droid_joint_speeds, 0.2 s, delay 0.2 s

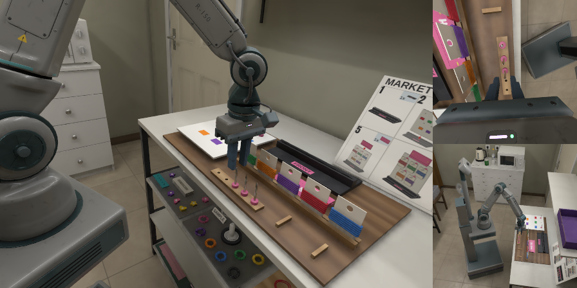R joints 5 25 -40 119 23 44 54, 395 -261 90, 1 1 -100, -91 40 0, 24. Torso joints 457. Base. Camera -79 -477 409, 76 45 -47, 53 -85 5

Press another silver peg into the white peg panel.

[0.11, 0.14, 0.13, 0.04, 0.15, -0.17, -0.13, 0.79, 0.000, 0.000, 0.000, 0.00]
